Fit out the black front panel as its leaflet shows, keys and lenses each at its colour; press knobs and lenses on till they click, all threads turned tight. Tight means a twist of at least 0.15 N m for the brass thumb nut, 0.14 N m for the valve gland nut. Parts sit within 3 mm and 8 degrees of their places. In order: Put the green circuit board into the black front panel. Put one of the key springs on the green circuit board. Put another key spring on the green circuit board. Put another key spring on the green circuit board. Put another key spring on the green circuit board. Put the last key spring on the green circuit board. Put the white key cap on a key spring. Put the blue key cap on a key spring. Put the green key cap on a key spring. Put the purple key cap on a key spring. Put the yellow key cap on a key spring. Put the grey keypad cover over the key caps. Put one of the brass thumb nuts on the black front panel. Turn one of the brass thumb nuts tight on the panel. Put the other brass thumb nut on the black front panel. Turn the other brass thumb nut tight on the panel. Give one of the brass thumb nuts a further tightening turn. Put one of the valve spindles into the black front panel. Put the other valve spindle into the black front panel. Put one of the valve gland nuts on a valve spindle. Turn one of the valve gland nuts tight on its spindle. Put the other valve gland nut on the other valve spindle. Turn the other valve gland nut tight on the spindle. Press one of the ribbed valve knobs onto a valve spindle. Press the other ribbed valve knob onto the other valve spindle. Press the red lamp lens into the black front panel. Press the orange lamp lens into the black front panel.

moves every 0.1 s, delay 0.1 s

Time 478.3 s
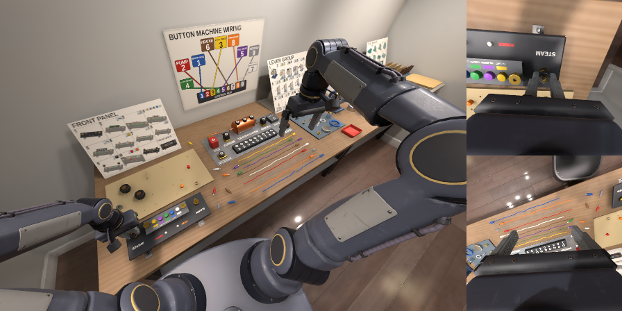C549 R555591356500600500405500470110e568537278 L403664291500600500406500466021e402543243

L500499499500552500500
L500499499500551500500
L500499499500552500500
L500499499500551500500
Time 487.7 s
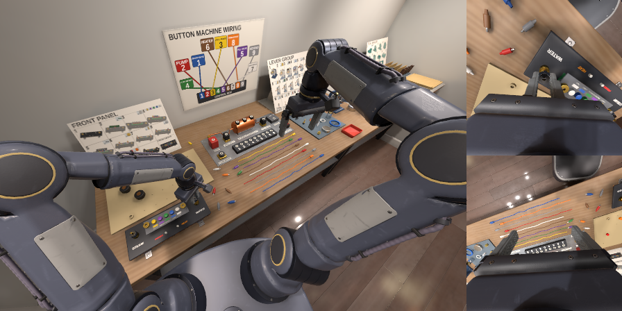C549 R555591356500600500405500470110e568537278 L458661325500600500453500412021e421548281

L500504499e501502503
Le500501501
hold
hold
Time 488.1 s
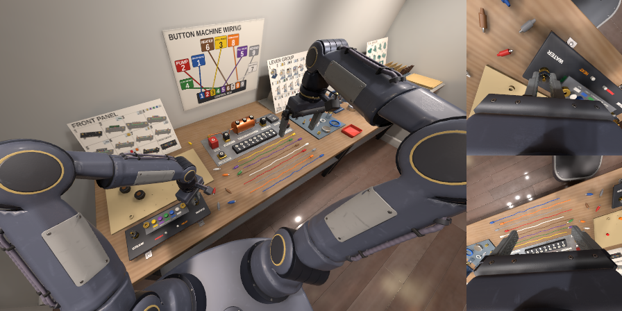C549 R555591355500600500405500470110e568537278 L458663325500600500453500412021e422549282

L499501499
L500502499500504500500
L500501499499523500500
L500500499499543500500
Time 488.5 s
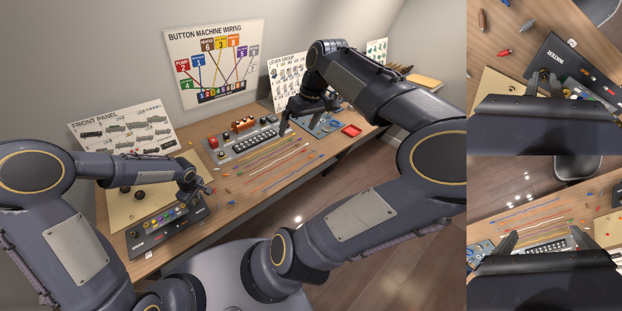C549 R555591355500600500405500470110e568537278 L458663325500600501447500415021e421550283

L500500499500554500500
L500500499500556500500
L500500499500554500500
L500500499500555500500e483513505
